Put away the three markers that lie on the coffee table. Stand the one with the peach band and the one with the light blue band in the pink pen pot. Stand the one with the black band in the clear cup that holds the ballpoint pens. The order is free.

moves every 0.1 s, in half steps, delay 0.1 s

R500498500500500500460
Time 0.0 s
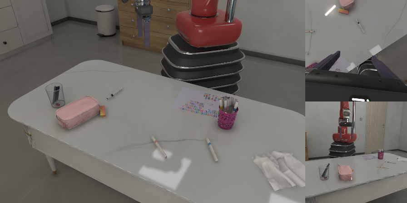C535 R489621553500600500474500596128

R497502499502496499460
R490508498504488496460
R470524490507480492460
R448544481513472489460
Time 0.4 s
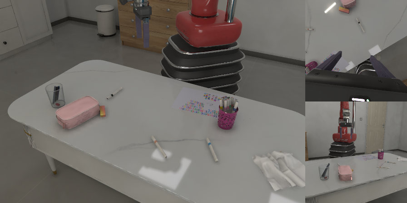C535 R488623552502600502468499595110

R431562474513466487460
R423572471511466486460
R418578469507468487460
R418580469506468490460
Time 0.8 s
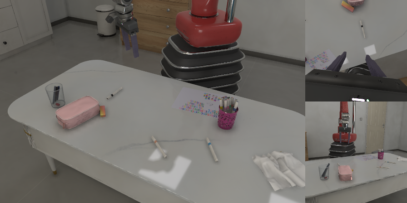C535 R473637547511599513447495584074

R420582470504470491466
R425584470504472494500
R430584472502474495500
R436584474500476496500
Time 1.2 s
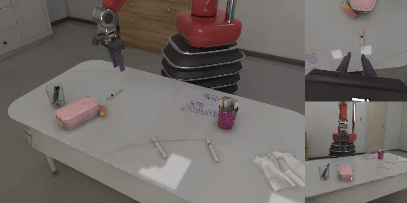C535 R457655540514597519429496571038

R442584478498478496500
R447586479499478498500
R458580483499480498500
R471572487497484499500
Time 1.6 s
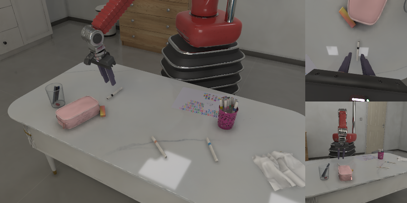C535 R446673536515596522419499558036

R482556491498490501500
R491538496
R496520497
R499508498
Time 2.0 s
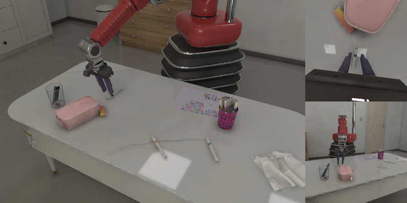C535 R442684535514596523415500553036

hold
R500498500
hold
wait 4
R503494501
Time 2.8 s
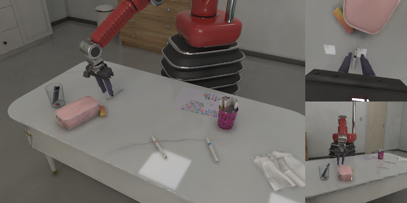C535 R442685535514596522415500553036

hold
hold
hold
R502508499498498501500
R504520500
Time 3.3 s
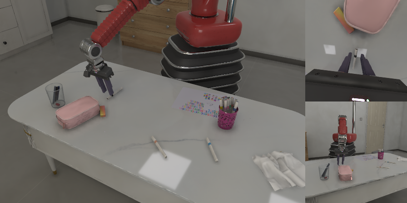C535 R442685535514596522415500553036

R504528500
R503528501500500500464
R503522501
R500512500
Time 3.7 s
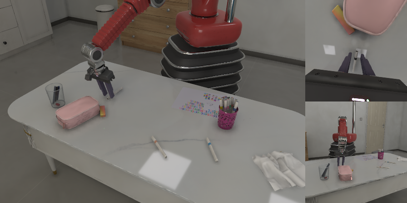C535 R443690535514597522415500552036

R500504500
hold
hold
hold
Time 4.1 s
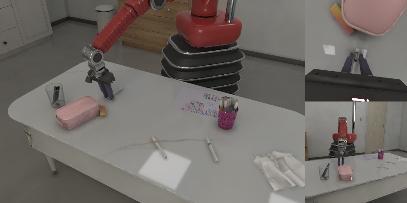C535 R443692535514597522415500552021

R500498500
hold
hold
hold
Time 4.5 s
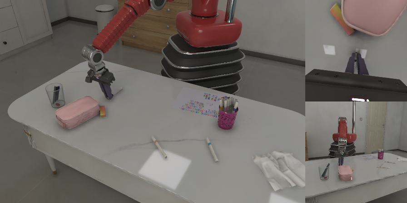C535 R443692535514597522415500552011

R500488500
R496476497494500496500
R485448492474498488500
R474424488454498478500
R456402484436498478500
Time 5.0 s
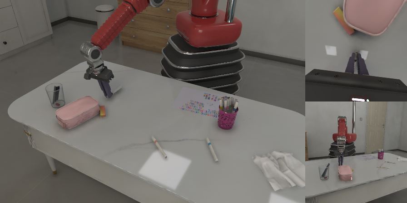C535 R442688534517597515414507551011

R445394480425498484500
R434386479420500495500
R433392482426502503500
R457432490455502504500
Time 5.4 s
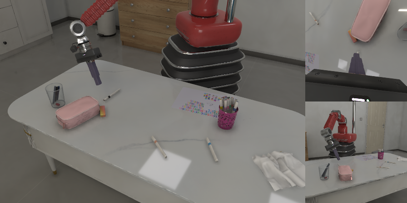C535 R431667530528590467416539538000

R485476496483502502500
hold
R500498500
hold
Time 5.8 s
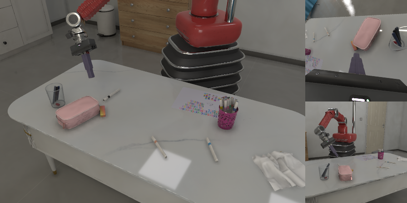C535 R426659528526583450416545531000

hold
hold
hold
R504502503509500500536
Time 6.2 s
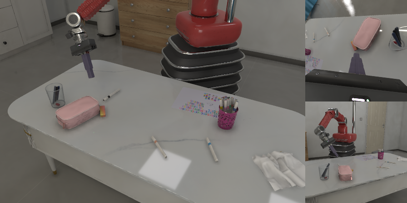C535 R426659528526583450416545531000

R509508504520500499500
R525526505537502502500
R538546508553504503500
R546566506564506508500
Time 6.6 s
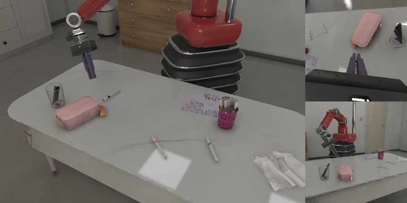C535 R428661529525589461416540537010

R546580508568508515500
R539582507559508520500
R526574507545506518500
R512554505526504512500
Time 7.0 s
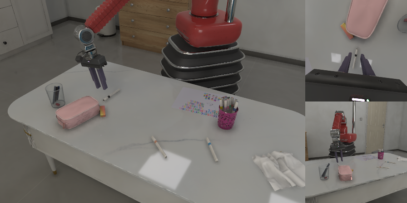C535 R437677531515599503416512553036

R505532502510502506500
R503512501504500503500
R500502500
hold
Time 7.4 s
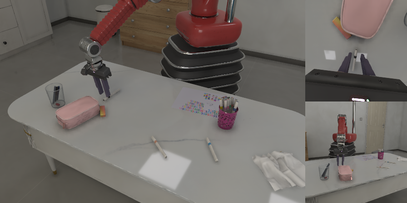C535 R439685531510598514417500555036

hold
hold
R503508501
R504520500500498500500
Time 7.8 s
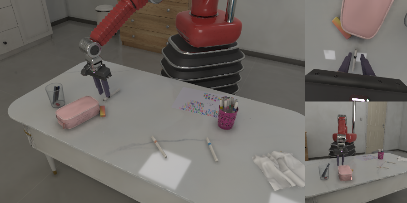C535 R438686531510598515417500555036

R504528500
R501526497498500501464
R500520500
R500512500
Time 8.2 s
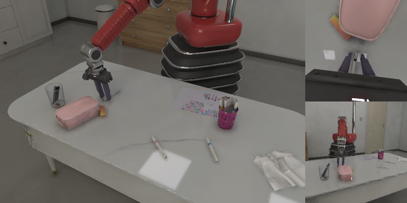C535 R439692531510598514416500555036

hold
hold
hold
hold
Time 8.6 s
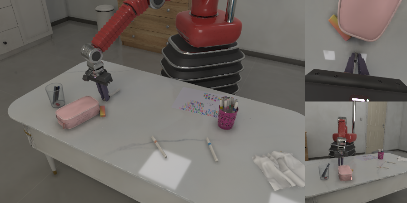C535 R439693531510599514416500555012

hold
hold
R500490500
R497476499494498496500
R486446494476496487500
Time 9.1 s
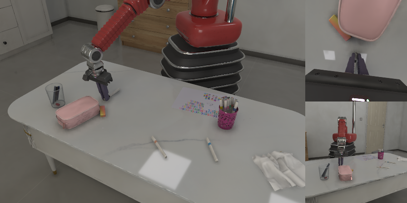C535 R439692531510599514416501555011

R473420491454496480500
R459398485436496478500
R447388484425496484500
R436382483421496495500
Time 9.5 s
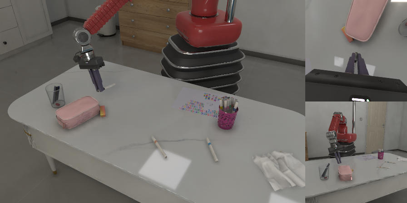C535 R432675528522595480417529547011

R429382484420498506500
R423382485421504517500
R418382487424510527500
R414386489431516537500
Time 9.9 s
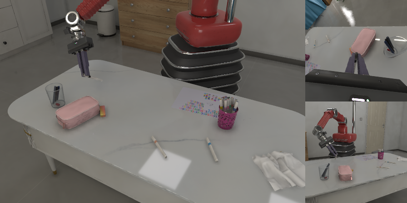C535 R417651525517572433414544526011

R411392493438520542500
R413402496447526546500
R413412501455530549500
R419430503467536550500
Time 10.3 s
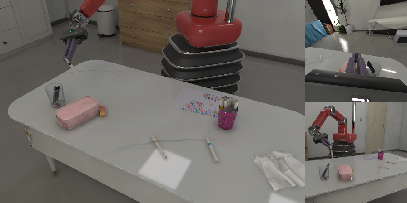C535 R399630524488539409407527524011

R422450505477538547500
R438478506486536538500
R460504504494528528500
R480520501499518516500
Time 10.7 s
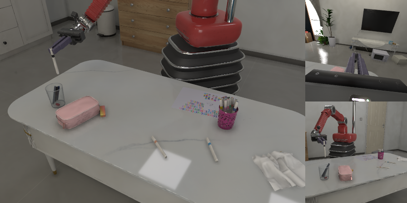C535 R384623525457517411410503544011

R491520500
R497512499500502500500
hold
hold
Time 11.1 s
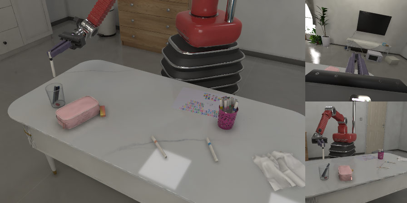C535 R382627525451515414413500549011

R503500501
R503508501
R502520499
R502538499
R504554498
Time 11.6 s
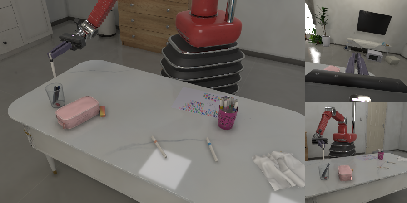C535 R383629525452515414413500549011

R502564499
R502566499
R500564500
R500562500
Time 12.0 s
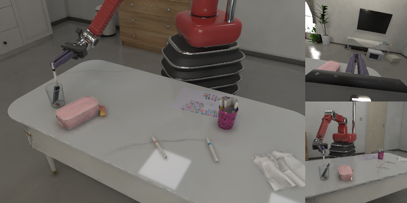C535 R383642525452515414413500549011

R499556498
R500548500
R500540500
R500536500
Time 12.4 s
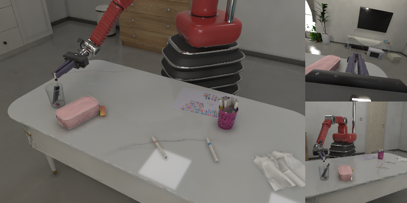C535 R383655524452515414413500549011

R500532500
R500528500
R500520500
R500512500500502500510
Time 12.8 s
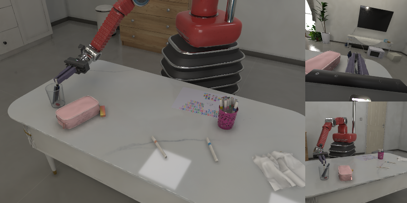C535 R383663524452515414413500549011

R500504500500500500508
hold
R500498500500500500500
hold
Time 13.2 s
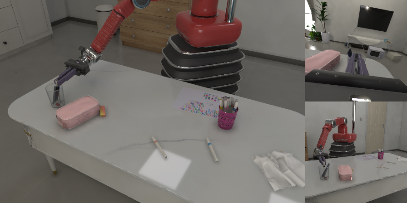C535 R382664524452515414413500549011

hold
hold
hold
hold
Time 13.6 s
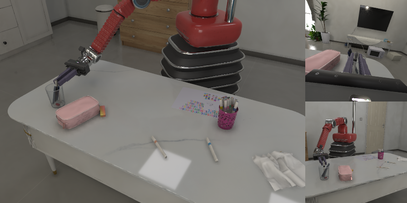C535 R383665524451515414413500549019

hold
R506488508
R511478517
R513468522
R515466526
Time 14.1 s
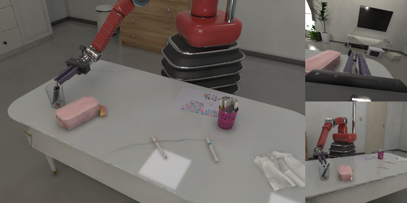C535 R384662526451515414413500549019

R519458533
R522450540500500500517
R525446541
R525446541
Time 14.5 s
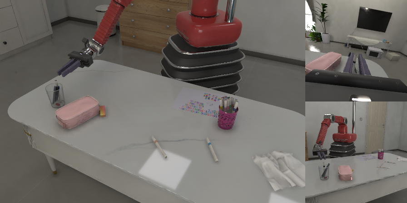C535 R387654533451515414413500550019

R525446541
R525446541
R524448539
R523452538
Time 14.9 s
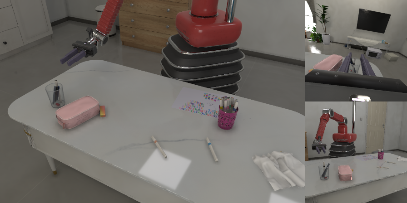C535 R392644541451515414413500550036

R529460526502496499500
R538470508504492500500
R557488476511486499500
R580508445515480499500
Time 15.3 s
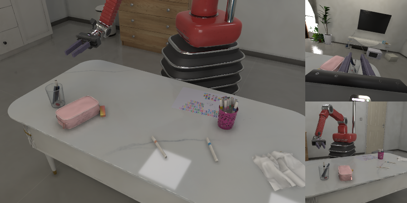C535 R398635547453517413412499548036

R594522420518476500500
R599530411520476499500
R601532407520476499500
R601534407519476497500
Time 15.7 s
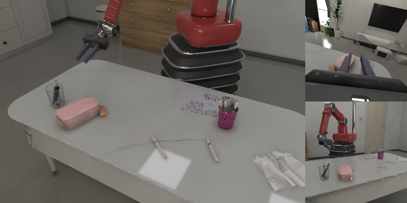C535 R417639532467528410406494533036

R599536408517476498500
R599538408517476498500
R599538408517478498500
R597538407517478498500
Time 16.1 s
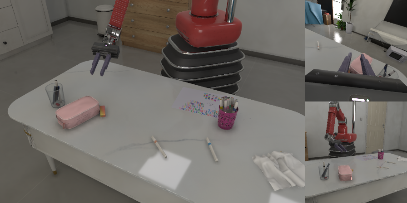C535 R438648513482540410402492516036

R595540408518478500500
R595540408518478500500
R595540408517478498500
R594544411517478498500
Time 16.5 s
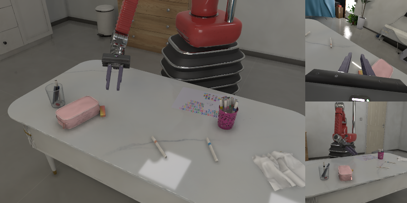C535 R458656494497551414400491499036

R594546411517478498500
R594546411517478498500
R593548413518478500500
R591550414518478500500
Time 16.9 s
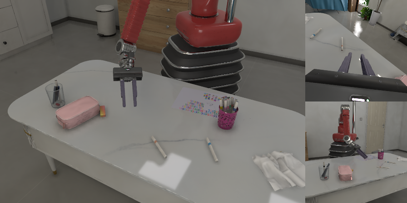C535 R478666475511561422402494482036

R588552416520478499500
R581554424519478497500
R560548446515482499500
R539540467511486499500
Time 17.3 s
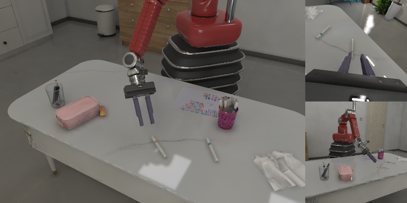C535 R498679456524572435407499464036

R519524484506492499500
R508512494
R502502499
hold
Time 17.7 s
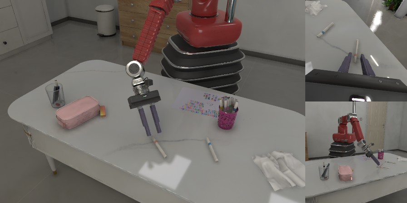C535 R502684453528574439409500459036

hold
hold
R499508503
R499518503500502500500
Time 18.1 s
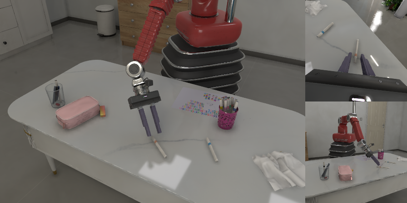C535 R502685453528574439409500459036

R499526503
R501526502498500501464
R501522502
R500510500
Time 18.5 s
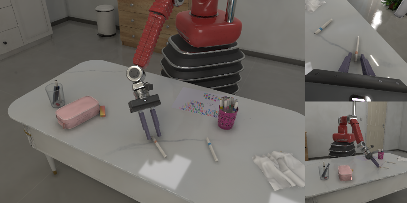C535 R502690454527574439409500460036

R500504500
hold
hold
hold
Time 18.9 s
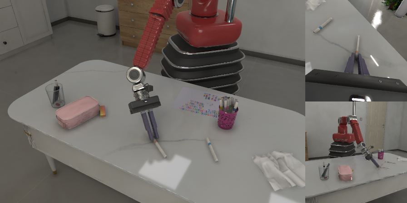C535 R502691454527574438409500460012

hold
R503492501502502499500
R507482501503502496500
R524458504508510480500
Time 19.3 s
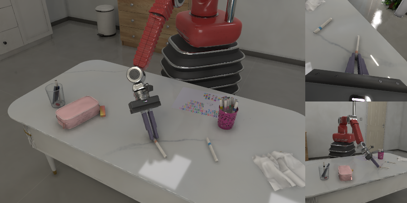C535 R502691454527574439408501460011

R546436508516520461500
R570418510527526446500
R589412514534528438500
R600410517540528437500
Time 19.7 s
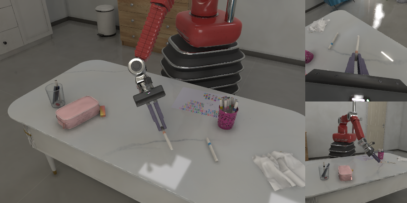C535 R513677455539573444408532477011

R606410519547528441500
R606414519551524446500
R606416519556522450500
R606418521560522454500
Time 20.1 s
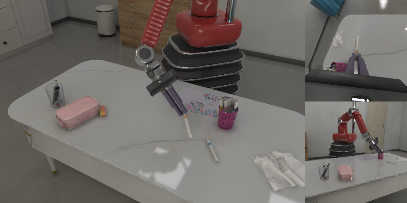C535 R535660459558570458427568512011

R606418521563520460500
R607424523566520467500
R607426523569518472500
R603430522571518480500
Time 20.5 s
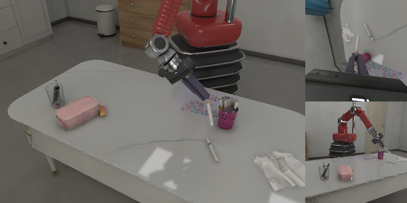C535 R557644464571568480451568555011

R598434522572516488500
R596442522574518497500
R591452522575520503500
R574468519567518509500
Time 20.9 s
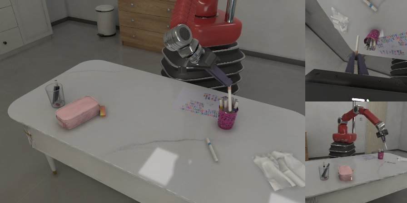C535 R577631468573568506464532588011

R555486515557516512500
R531498509538512508500
R513506504518506504500
R503504501
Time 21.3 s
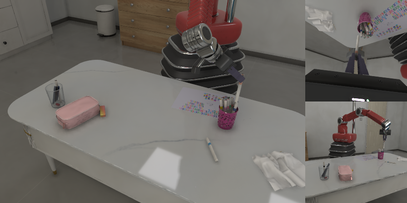C535 R587628471570568522472497596011

hold
R502500499
hold
hold
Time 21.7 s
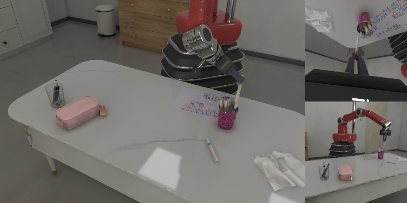C535 R587629471570568523473496596011

hold
R500510500
R498526501
R498548501
R496562502500502500500
